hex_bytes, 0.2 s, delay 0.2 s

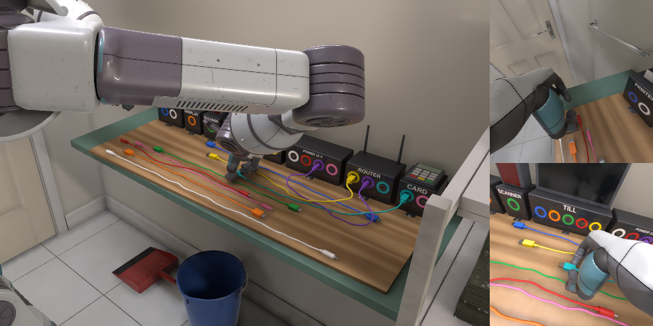R -24 720 1139, -29 95 15, 68 9 73, 1, tips 24 43 132, 27 75 134, 9 54 90. L -406 582 1347, 14 96 24, 83 2 -56, 11, tips 24 -36 133, 26 -81 135, 8 -54 93. Base. Camera 730, 0 51 86, 100 0 0

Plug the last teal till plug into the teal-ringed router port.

800800800800800800FFF8008008008008008008008007E2800800800800800800E83800800800800800800800800800800800800
